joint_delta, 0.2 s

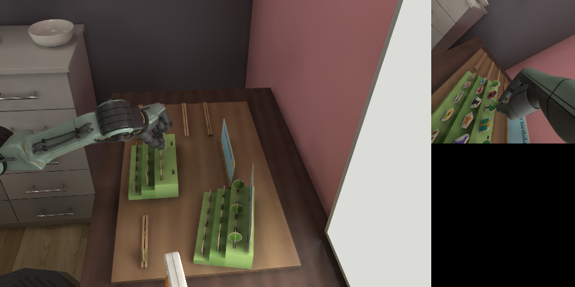R joints 61 13 105 50 -96 -85, 469 -354 121, 36 -19 -91, 81 55 20, 0, tips 20 48 148, 23 63 150, 8 54 76, -14 51 67. Torso joints 719. Base. Camera -143 -947 797, 65 43 -63, 58 -82 3

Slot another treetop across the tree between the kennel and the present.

R506468527509536456500t500499500i500501500m500500500r501500501 B500500500
